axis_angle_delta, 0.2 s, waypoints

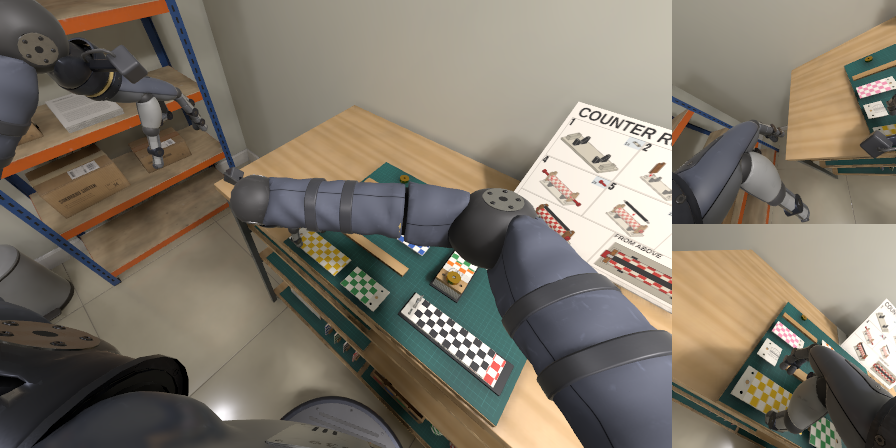R 460 184 79, 2 -1 -100, 90 -43 3, 64, tips 14 7 124, 24 86 125, 6 86 125, -10 40 66, -21 39 60. L 445 418 270, 0 0 -100, -100 -1 0, 96, tips 15 12 123, 23 -106 124, 6 -106 125, -10 -40 67, -21 -39 60. Base. Head 17 51. Camera 124 22 561, 60 19 -78, 30 -95 0

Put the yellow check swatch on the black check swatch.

right position: 1.1 -0.7 0.0; rotation: -0.12 0.19 -0.97 0.9; gripper: 6.4; thumb: 0.0 0.0 0.0; middle: 0.0 0.0 0.0; ring: 0.0 0.0 0.0; little: 0.0 0.0 0.0
left position: -0.7 0.6 0.1; rotation: -0.07 -0.03 1.00 0.6; thumb: 0.0 0.0 0.0; index: -0.1 0.0 0.0; middle: 0.0 0.0 0.0; ring: 0.0 0.0 0.0; little: 0.0 0.0 0.0
base: -0.7 0.0 1.5
